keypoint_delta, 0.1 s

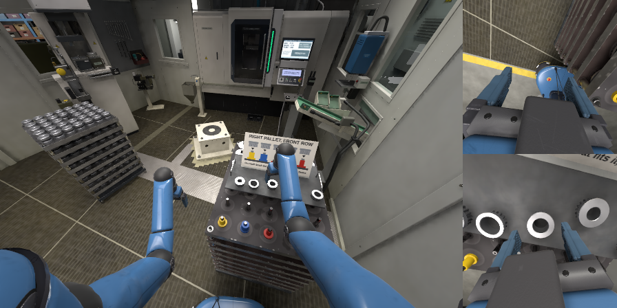R 232 665 533, -2 99 10, 99 0 16, 73. L -289 733 426, 0 100 0, 100 0 -7, 94. Base. Camera 911, 0 67 74, 100 0 0

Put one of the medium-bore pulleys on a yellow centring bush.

R500505500 L500500500 B500500500
